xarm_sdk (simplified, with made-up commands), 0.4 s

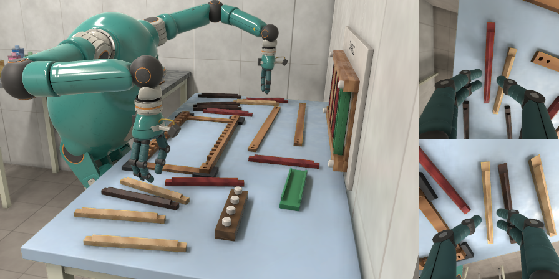R 357 -551 58, 1 1 -100, -30 -95 -1, 26, tips 0 -22 145, 12 21 147, -12 21 147. L 532 348 60, 0 0 -100, 20 -98 0, 25, tips 0 22 145, 12 -20 147, -12 -20 147. Base. Camera 680 -1344 458, -21 91 -35, 97 23 1
right.set_servo_cartesian([357.0, -551.5, 57.5, -179.6, -0.4, -17.6])
right.set_gripper_position(176)
right.move_thumb(0.0, -22.1, 145.1)
right.move_index(11.5, 21.1, 146.8)
right.move_middle(-11.5, 21.1, 146.8)
left.set_servo_cartesian([532.1, 348.5, 59.6, -179.9, -0.1, 11.7])
left.set_gripper_position(170)
left.move_thumb(0.0, 22.0, 145.3)
left.move_index(11.5, -20.4, 146.5)
left.move_middle(-11.5, -20.4, 146.5)
base.move(0.0, 0.0, 0.0)

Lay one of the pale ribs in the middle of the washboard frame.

right.set_servo_cartesian([356.8, -549.2, 33.6, -180.0, 0.1, -17.1])
right.set_gripper_position(178)
right.move_thumb(0.0, -22.5, 145.2)
right.move_index(11.5, 21.5, 146.7)
right.move_middle(-11.5, 21.5, 146.7)
left.set_servo_cartesian([531.0, 350.7, 34.7, -180.3, 0.2, 11.2])
left.set_gripper_position(172)
left.move_thumb(0.0, 22.2, 145.0)
left.move_index(11.5, -21.3, 146.3)
left.move_middle(-11.5, -21.3, 146.3)
